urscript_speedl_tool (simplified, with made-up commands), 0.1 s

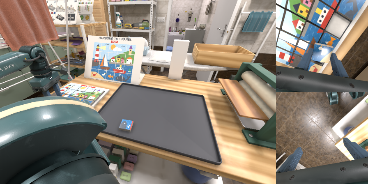R 486 96 -110, 0 100 0, -66 0 75, 110. L -398 337 450, 1 100 0, -4 0 -100, 47. Base. Head 49 34. Camera 1193, 0 56 83, 100 0 0

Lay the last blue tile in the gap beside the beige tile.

right: speedl(in_tool([0.000, 0.000, 0.000, 0.00, 0.00, 0.00]), a=5)
right: rq_move(0)
left: speedl(in_tool([-0.061, 0.008, 0.007, -0.03, 0.03, 0.59]), a=5)
left: rq_move(174)
set_base([0.000, 0.000, 0.00])
set_head([0.00, 0.00])
